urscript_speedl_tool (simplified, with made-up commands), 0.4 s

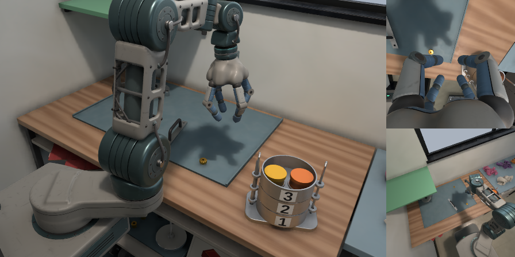R 112 462 795, 13 99 -7, 42 -12 -90, 52, tips 0 -36 157, 35 0 157, 0 36 157, -36 0 157. Base. Camera 667, 1 55 84, 100 -2 0

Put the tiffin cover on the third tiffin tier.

speedl(in_tool([-0.086, -0.219, -0.017, -0.04, 0.16, 0.11]), a=5)
rq_move(171)
set_thumb([0.000, 0.000, 0.000])
set_index([0.000, 0.000, 0.000])
set_middle([0.000, 0.000, 0.000])
set_ring([0.000, 0.000, 0.000])
set_base([0.000, 0.000, 0.000])
